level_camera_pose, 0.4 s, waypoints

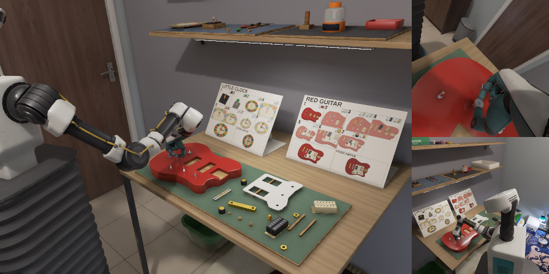R -186 657 1258, 0 100 1, -84 0 55, 10, tips 16 25 107, 19 54 108, 7 45 63, -10 43 56, -22 41 50. Base. Camera 1504, -3 41 91, 100 8 0
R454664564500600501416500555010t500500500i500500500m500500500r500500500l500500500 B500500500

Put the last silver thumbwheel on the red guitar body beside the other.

R454667565500600500416500554000t500504497i502491495l501499501
